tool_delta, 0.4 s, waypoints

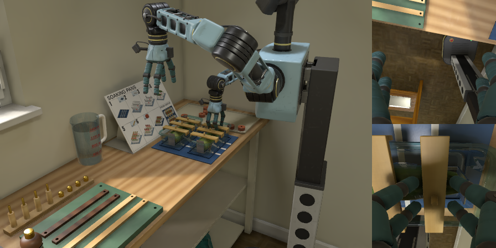R 134 736 1614, 1 100 0, 49 0 87, 36, tips 18 -25 130, 19 26 131, -19 26 131, -19 -25 130. L -90 358 1120, 0 100 0, 38 0 92, 112, tips 19 66 131, 19 -66 131, -19 -66 131, -19 66 131. Base. Camera 824, -1 41 91, 100 2 0

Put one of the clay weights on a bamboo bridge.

R503502479500500500502t500498501i500501500m500501500r500498500 L500501500500500500500 B500500500
